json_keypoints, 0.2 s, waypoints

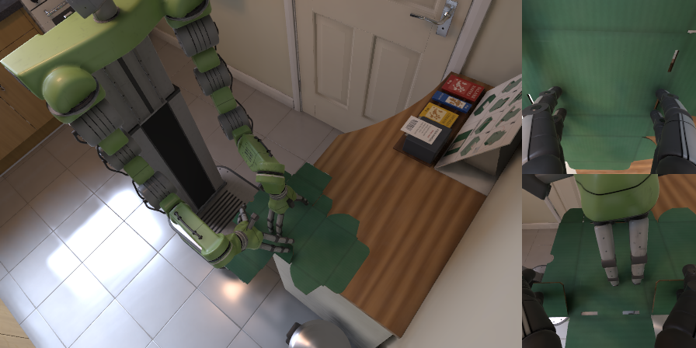R 499 -56 840, 0 71 -71, 100 0 0, 126, tips 18 -100 127, 18 101 129, -18 102 129, -18 -101 129. L 526 24 818, 17 0 -99, 0 100 0, 126, tips 18 75 146, 18 -75 146, -18 -74 147, -18 74 147. Base. Camera 903 -319 1962, -42 31 -85, 76 64 -14
{"right": {"points": [498.6, -140.4, 924.6, 425.5, -55.7, 839.6, 571.6, -55.5, 839.7], "thumb": [18.4, -100.1, 127.4], "index": [18.4, 101.3, 129.2], "middle": [-18.4, 101.8, 128.8], "ring": [-18.4, -101.3, 129.2]}, "left": {"points": [505.4, 23.6, 935.8, 525.7, 97.1, 817.8, 526.2, -49.0, 817.3], "thumb": [18.1, 74.9, 146.2], "index": [18.4, -75.4, 145.8], "middle": [-18.4, -74.4, 146.8], "ring": [-18.4, 74.0, 146.6]}, "base": [0.0, 0.0, 0.000]}

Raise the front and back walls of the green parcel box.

{"right": {"points": [499.3, -125.0, 908.0, 426.1, -40.3, 823.1, 572.2, -40.0, 823.0], "thumb": [18.4, -100.8, 126.7], "index": [18.4, 102.0, 128.9], "middle": [-18.4, 102.9, 127.8], "ring": [-18.4, -104.3, 127.3]}, "left": {"points": [504.2, 22.9, 925.3, 524.6, 95.6, 808.9, 525.1, -43.7, 805.4], "thumb": [18.1, 69.1, 148.9], "index": [18.4, -67.3, 149.5], "middle": [-18.4, -74.1, 146.5], "ring": [-18.4, 74.1, 146.5]}}
